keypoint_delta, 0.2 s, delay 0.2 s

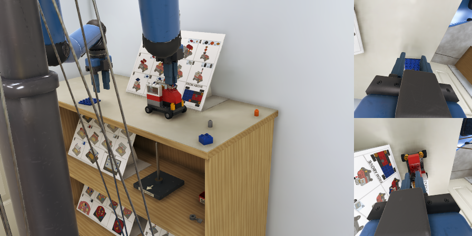R -30 331 1226, 0 100 0, -64 0 -77, 14. L -308 387 1346, 0 100 0, -61 0 -79, 40. Base. Camera 458, -1 36 93, 100 3 0

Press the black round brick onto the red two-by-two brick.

R500505500491501490509501511 L500500500 B500500500
